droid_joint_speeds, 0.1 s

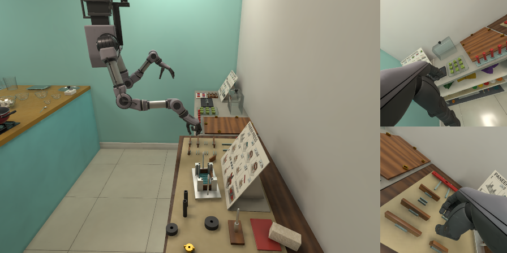R joints 7 20 83 11 -54 16, 520 -440 127, 1 0 -100, 97 -26 1, 26, tips 15 27 124, 22 68 125, 5 68 126, -11 40 66, -27 38 59. L joints 7 3 131 3 -101 2, 449 280 335, 0 0 -100, -100 0 0, 96, tips 15 12 123, 26 -105 124, 5 -106 125, -16 -106 122, -40 -102 103. Torso joints 683. Base. Camera 196 -1753 788, 20 89 -41, 97 -22 0

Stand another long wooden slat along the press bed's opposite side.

[0.07, -0.10, -0.10, -0.09, 0.04, -0.02, 0.73, 0.000, 0.000, 0.000, 0.000, 0.000, 0.000, 0.000, 0.000, 0.000, 0.000, 0.000, 0.000, 0.000, 0.000, 0.000, 0.00, 0.01, 0.00, 0.00, 0.00, 0.00, 0.00, 0.000, 0.000, 0.000, 0.000, 0.000, 0.000, 0.000, 0.000, 0.000, 0.000, 0.000, 0.000, 0.000, 0.000, 0.000, 0.000, 0.000, 0.000, 0.00]
